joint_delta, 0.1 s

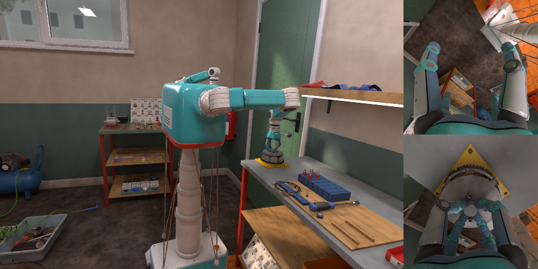R joints 89 32 -97 81 -84 66 74, 498 -96 86, 2 1 -100, -99 15 -2, 18, tips 0 -18 122, 18 0 122, 0 14 122, -14 0 122. L joints 53 93 -20 129 -65 106 -34, 299 363 330, 0 0 -100, 0 -100 0, 126, tips 0 73 123, 73 0 123, 0 -73 123, -73 0 123. Torso joints 468. Base. Camera -366 -1096 482, 36 90 -24, 93 -36 3

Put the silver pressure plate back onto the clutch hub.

R497499499498498497499485t501526482i465498473m507476484r523498486 B500500500
